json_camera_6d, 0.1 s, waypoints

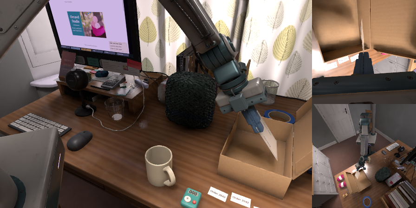R 265 60 526, 54 82 18, 70 -32 -64, 0. Camera 524, -4 -86 -52
{"arm": {"position": [0.265, 0.060, 0.526], "rotation": [0.470, -0.472, 0.746, 0.700, -0.315, -0.640], "gripper": 0.000}}

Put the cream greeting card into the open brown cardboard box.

{"arm": {"position": [0.274, 0.088, 0.540], "rotation": [0.470, -0.472, 0.746, 0.700, -0.315, -0.641], "gripper": 0.000}}
